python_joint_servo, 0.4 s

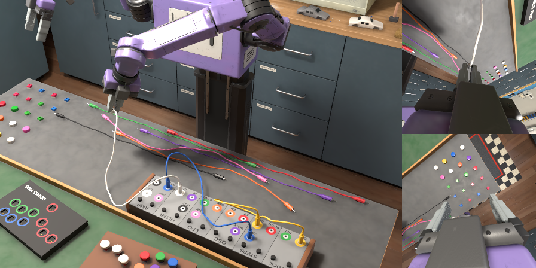R joints 66 117 138 127 66 103 -170, 354 -480 256, 39 -18 -90, -43 -90 0, 94. L joints 129 8 51 83 -11 -62 103, 506 -61 180, 3 -39 -92, 65 -69 31, 10. Torso joints 726. Base. Camera 1394 691 972, -70 -37 -62, -46 89 0
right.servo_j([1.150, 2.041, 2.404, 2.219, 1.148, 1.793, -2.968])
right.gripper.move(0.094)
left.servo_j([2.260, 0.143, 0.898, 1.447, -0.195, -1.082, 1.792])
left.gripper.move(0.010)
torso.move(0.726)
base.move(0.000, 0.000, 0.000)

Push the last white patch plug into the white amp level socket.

right.servo_j([1.149, 2.041, 2.403, 2.220, 1.147, 1.792, -2.966])
left.servo_j([2.376, 0.292, 0.827, 1.533, -0.368, -1.175, 1.591])
left.gripper.move(0.000)
